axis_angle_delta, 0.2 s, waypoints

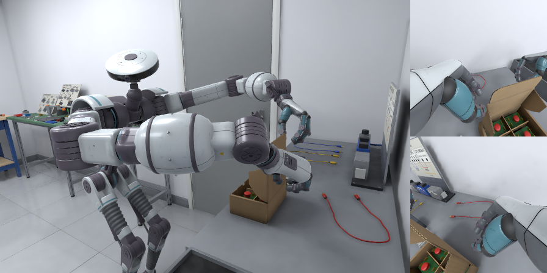R 916 -140 1074, -33 58 -74, 93 31 -17, 10, tips 22 42 153, 30 74 155, 6 73 154. L 857 111 1137, -7 -57 -82, -99 12 0, 21, tips 22 -38 153, 29 -79 154, 6 -78 154. Base. Camera 1102 -820 1403, -54 80 -26, 83 55 -5

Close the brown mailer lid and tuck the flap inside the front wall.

right position: 1.3 0.5 0.2; rotation: 0.04 0.71 0.71 2.8; gripper: 1.1; thumb: -0.1 0.0 0.0; index: 0.0 -0.1 0.0; middle: 0.0 0.0 0.0
left position: 0.3 -1.5 3.6; rotation: 0.93 -0.21 0.31 3.2; gripper: 2.0; thumb: 0.0 0.2 0.0; index: 0.1 0.0 0.0; middle: 0.0 -0.1 -0.1
base: 0.0 0.0 0.0
